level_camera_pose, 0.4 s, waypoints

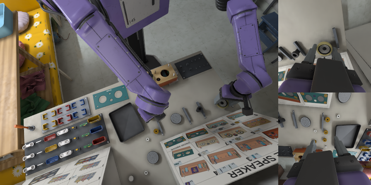R -1 543 116, 0 100 1, -82 0 -58, 63. L 325 647 188, -1 100 -7, 99 0 -17, 53. Base. Camera 685, -10 93 36, 99 11 0
R500636279500600501418500442063 L581662297499600493599500483053 B500500500

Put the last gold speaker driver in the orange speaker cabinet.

R500636278500600500418500442063 L581657297499600493599500483043
